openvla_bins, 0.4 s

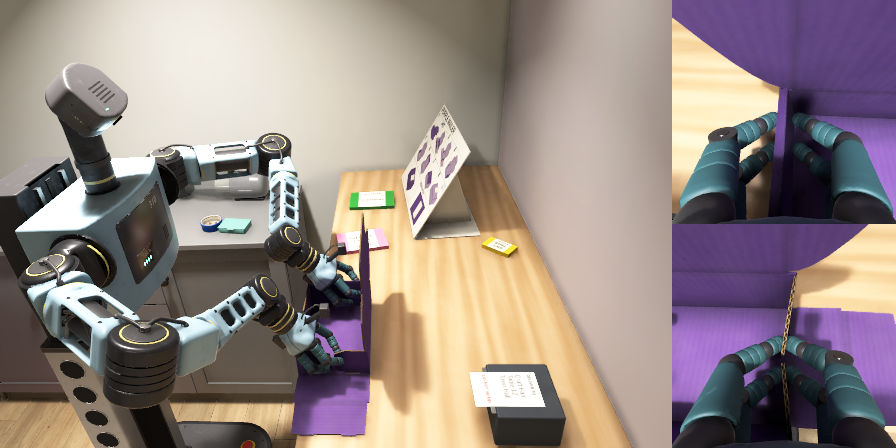R -8 285 1027, 65 67 36, -4 51 -86, 0, tips 19 -5 130, 19 7 130, -19 6 130, -19 -6 130. L 45 167 1204, 74 56 36, -2 56 -83, 11, tips 18 16 130, 19 -11 130, -19 -12 129, -19 17 129. Base. Camera 1643, -9 -86 -51

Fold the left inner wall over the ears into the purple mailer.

128 128 128 128 128 128 0 128 128 128 128 128 128 128 128 128 128 128 128 134 129 127 136 119 128 0 128 128 128 128 128 128 128 128 128 128 128 128 128 128 128
